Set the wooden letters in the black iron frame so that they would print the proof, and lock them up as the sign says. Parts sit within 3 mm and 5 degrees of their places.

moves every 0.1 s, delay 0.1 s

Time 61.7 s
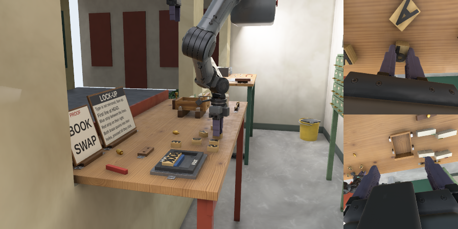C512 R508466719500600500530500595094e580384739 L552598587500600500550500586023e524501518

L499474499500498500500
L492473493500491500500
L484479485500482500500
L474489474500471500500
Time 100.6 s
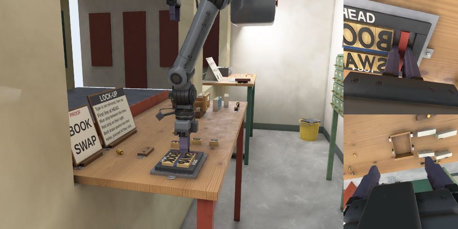C512 R508466719500600500530500595094e580384739 L512597519500600500529500596013e533463485

L500499500
L500492500
L500486501
L500489503
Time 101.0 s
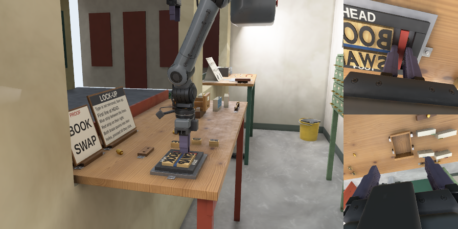C512 R508466719500600500530500595094e580384739 L512594519500600500529500596016e533461484

L502496507
L503500511
L503502512
L502502507
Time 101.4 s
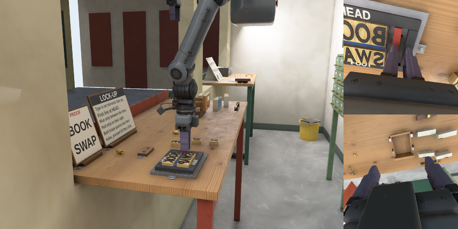C512 R508466719500600500530500595094e580384739 L513593522500600500529500596016e533460484

L501501502
hold
L500500500500500500484
hold
hold
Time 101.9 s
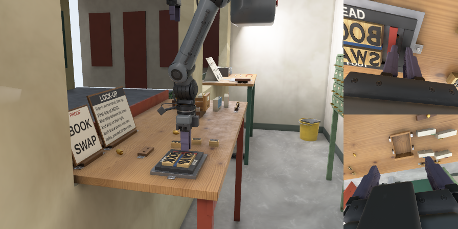C512 R508466719500600500530500595094e580384739 L514593524500600500529500596016e533461484

hold
hold
hold
L500501500
L500503500
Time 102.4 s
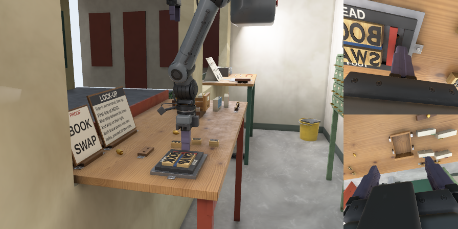C512 R508466719500600500530500595094e580384739 L514593524500600500529500596000e533461484

L500505500e496502502
L500505498
L498502496
L499500494
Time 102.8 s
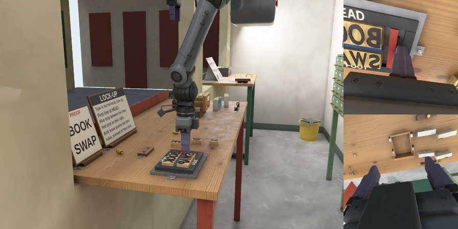C512 R508466719500600500530500595094e580385739 L513595523500600500529500596000e532462485

L498500493
L498500494
L499500496
hold
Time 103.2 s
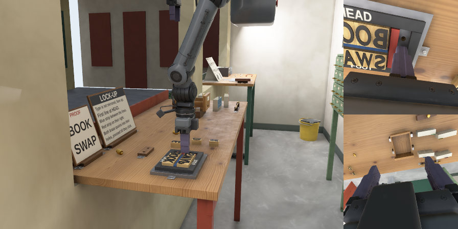C512 R508466719500600500530500595094e580384738 L513595520500600500529500596000e532461485

L500500499
hold
hold
L501500503
L501498505
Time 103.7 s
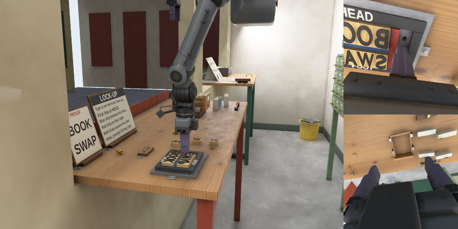C512 R508466719500600500530500595094e580384738 L513595520500600500529500596000e532461485

L501492504
L499486501
L493483501500501500500
L484483503500503500530
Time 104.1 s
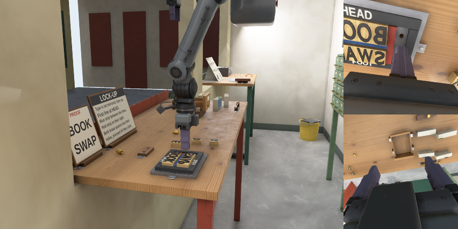C512 R508466719500600500530500595094e580384738 L513591521500600500529500596000e533459484

L468490506500508500500
L451498509500512500500
L444502512500513500500
L442503512500513500500
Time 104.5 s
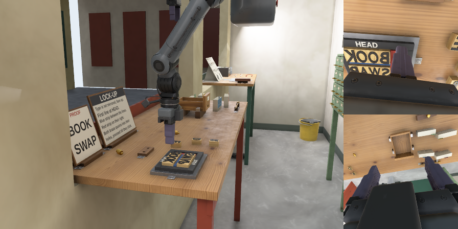C512 R508466719500600500530500595094e580384738 L496587525500600500542500591000e530460486

L442503511500514500500
L442502512500514500500
L442502512500513500500
L444502511500513500500
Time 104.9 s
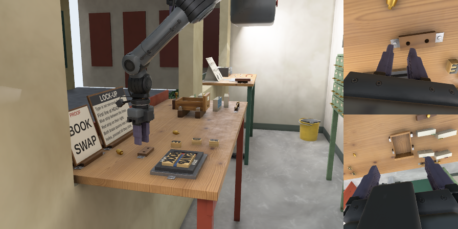C512 R508466719500600500530500595094e580384738 L470588531500600500560500580030e519471496

L455501509500511500500
L468501506499507500500
L484501502499504501500
L495500501
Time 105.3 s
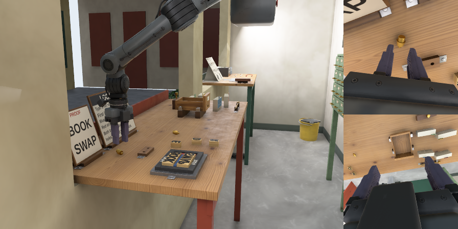C512 R508466719500600500530500595094e580384738 L452589535501600500571500571030e508477509

L500501498500500500500
hold
L500500500
L501501500
L501507501500499500500
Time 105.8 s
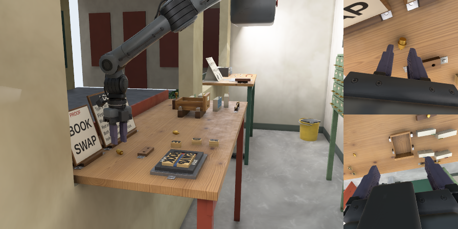C512 R508466719500600500530500595094e580384738 L452589535500600500571500570030e507477510

L501514502
L500518502500499500500
L500517501
L500516500
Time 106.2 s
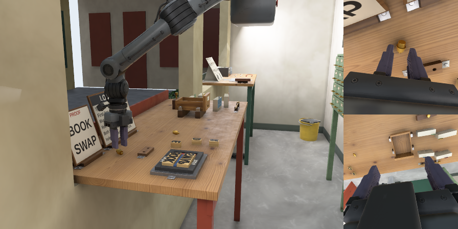C512 R508466719500600500530500595094e580384738 L452594535500600500570500571030e506480513

L500514500
L500508500
hold
hold
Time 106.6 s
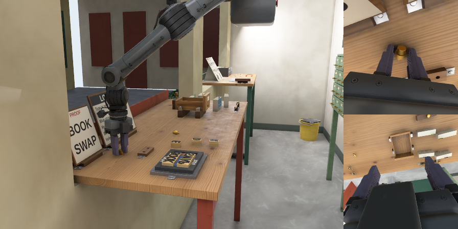C512 R508466719500600500530500595094e580384738 L452600535500600500570500571030e506483517

L500500500500500500470
hold
hold
hold
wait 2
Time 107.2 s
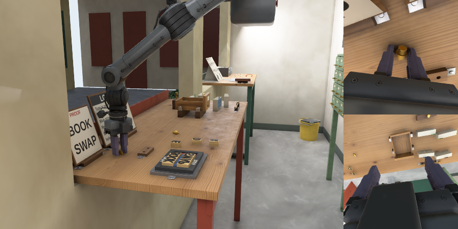C512 R508466719500600500530500595094e580384738 L452600535500600500570500571022e506483517

L500498500
L500489500
L501480499
L507481491
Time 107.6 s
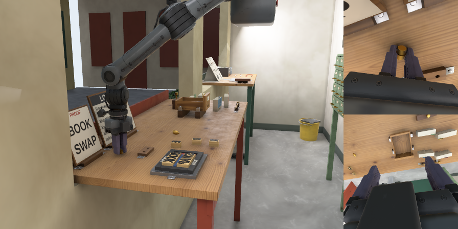C512 R508466720500600500530500595094e580384738 L453598535500600500570500571019e506482515

L514489482
L520496474
L524499470
L524500469
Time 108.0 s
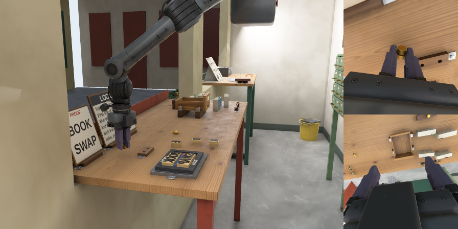C512 R508466719500600500530500595094e580385739 L458593528500600500570500571019e511477506

L521502473
L512508484
L505514494
L501516500
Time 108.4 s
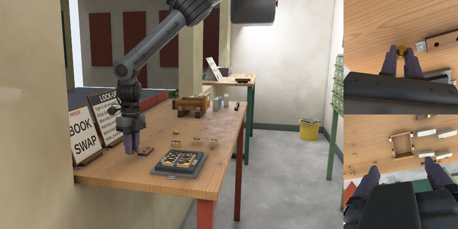C512 R508466719500600500530500595094e580384739 L466594516500600500570500571019e517473499

L500514500
L500508500
L500503500
hold
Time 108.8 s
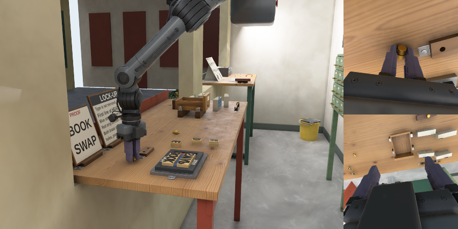C512 R508466719500600500530500595094e580384738 L466600517500600500570500571019e516477501

hold
L500500500500500500510
hold
hold
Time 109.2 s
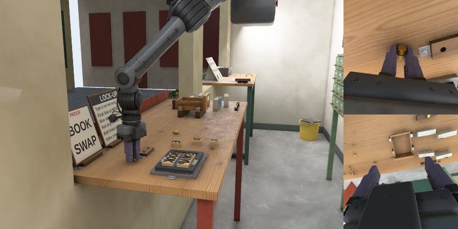C512 R508466719500600500530500595094e580384738 L466600516500600500570500571019e516477502

hold
L500498500
L500490500
L500481500
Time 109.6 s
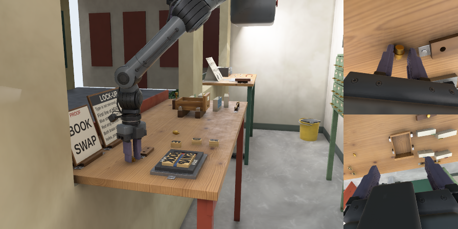C512 R508466719500600500530500595094e580384738 L467599517500600500570500571029e516477501

L499475500
L499474501498500498500
L496483503491500491500
L493493506485500484500e461514542
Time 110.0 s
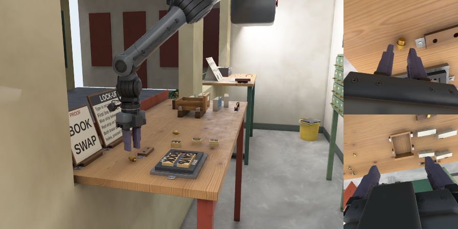C512 R508466719500600500530500595094e580384739 L466589516503600497570500571029e517471497

L491499510484500482500
L492499507485500484500
L498500504490500490500
hold
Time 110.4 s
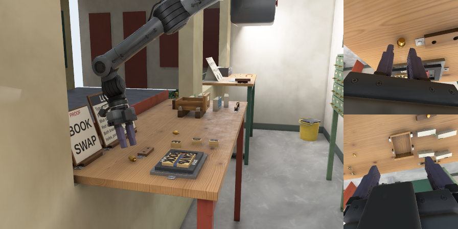C512 R508466720500600500530500595094e580384739 L463588520526593475570499571029e501478519

hold
hold
hold
hold
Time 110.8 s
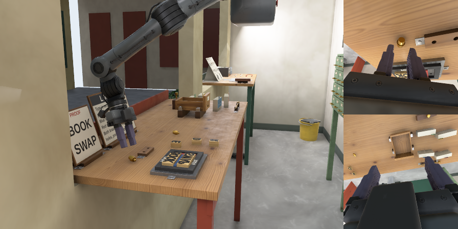C512 R508466719500600500530500595094e580384739 L463588520527593474570500571029e499479523

L500513500
L500525500
L500527502
L499522501500500500471
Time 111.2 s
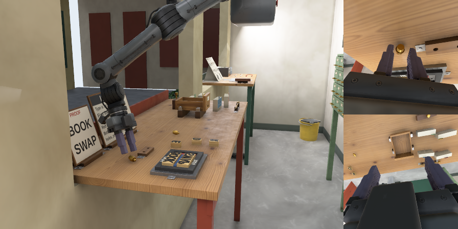C512 R508466719500600500530500595094e580384739 L463595520527593474570500571029e499482528

L500513500
L500504500
hold
hold
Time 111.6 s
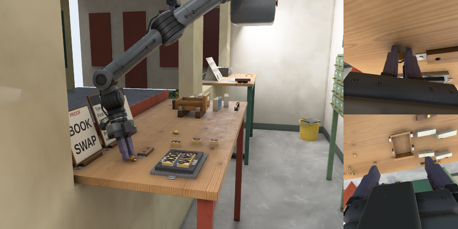C512 R508466719500600500530500595094e580384739 L463600520527592473570500571015e498487536

hold
L500498500
L500485500
L501472499501501501500
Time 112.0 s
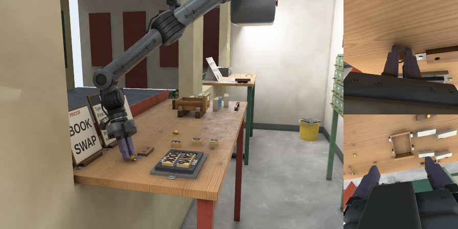C512 R508466720500600500530500595094e580384739 L463599520527593474570500571014e498486535

L504474498504504504500
L510482500508508506500
L514487502511511508500
L518493502516515512500
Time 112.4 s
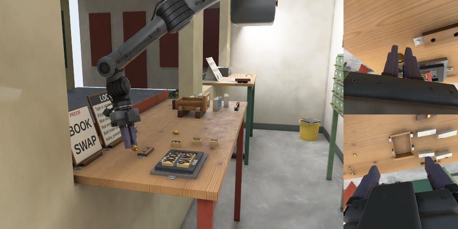C512 R508466719500600500530500595094e580384739 L466588520518596479576500565014e504477515

L526498503522520515500
L533499505528524515500
L535497507533526514500
L538495508535527512500
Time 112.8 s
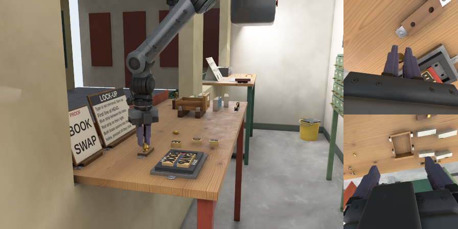C512 R508466719500600500530500595094e580384739 L480587522495598519595498533014e527461487

L540494507536528509500
L542494505537528505500
L544493504537528501500
L540493503533524499500
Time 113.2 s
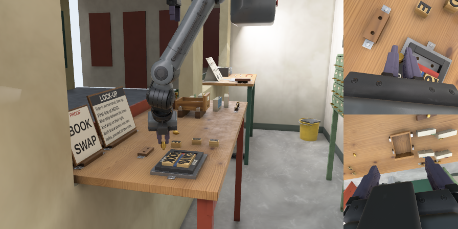C512 R508466719500600500530500595094e580384739 L496584523504577563600498495014e531459485

L531494502525518497500
L518496501515512497500
L505497500
L502500500
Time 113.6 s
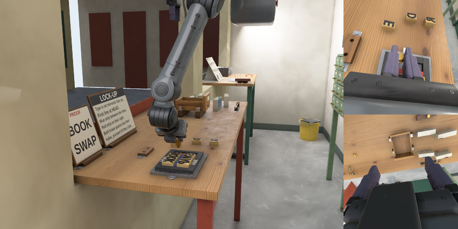C512 R508466719500600500530500595094e580384739 L507582524524554581596500471014e526468491

L501501500500500500500
L500500500
hold
L500505500
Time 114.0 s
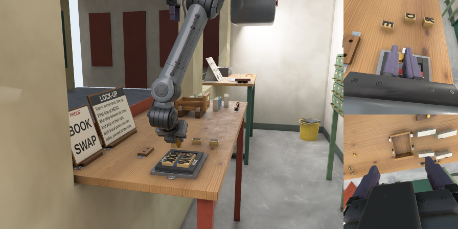C512 R508466719500600500530500595094e580384739 L508582524524553581596500471014e525469491

L500512501
L501515502
L500514500
L499512499
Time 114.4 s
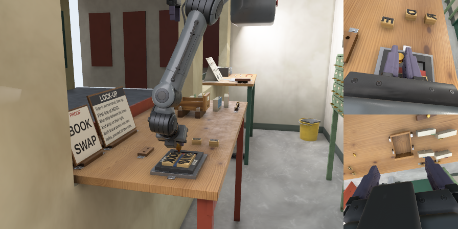C512 R508466719500600500530500595094e580384739 L508587524524553581596500471014e525473493

L499511500
L501510501
L501509502
L501508502
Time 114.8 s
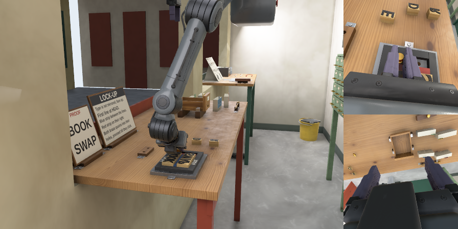C512 R508466719500600500530500595094e580384739 L508591524524553581596500471014e525478496

L501510503
L501511504
L502510504
hold
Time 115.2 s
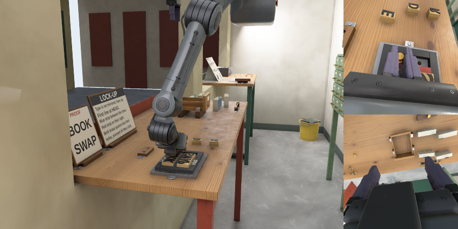C512 R508466719500600500530500595094e580384739 L508592524525552582596500471014e525481498

hold
L501507503
L501504502
L501502501
L500499501
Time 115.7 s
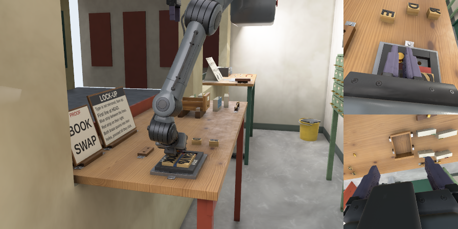C512 R508466719500600500530500595094e580384739 L508592524525552582596500471014e525480497

hold
L500499500
hold
hold
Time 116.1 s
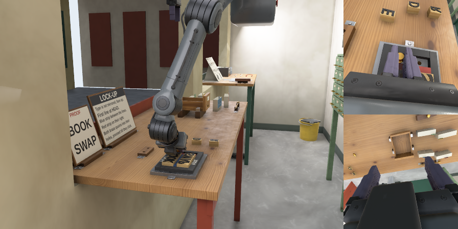C512 R508466719500600500530500595094e580384739 L508592524524554581596500471014e525479496

L500499500501500500510
L500499500501500500506
hold
hold
hold
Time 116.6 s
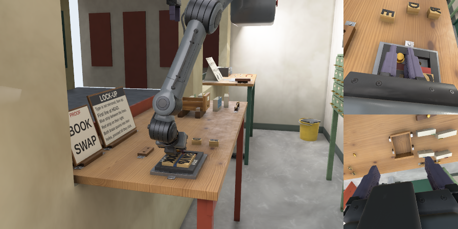C512 R508466719500600500530500595094e580384739 L508592524525553581596500471020e525479497

hold
L500498500
L499488501499500500500
L497480503498498500508e499471486
L487484514492491502500e503465482
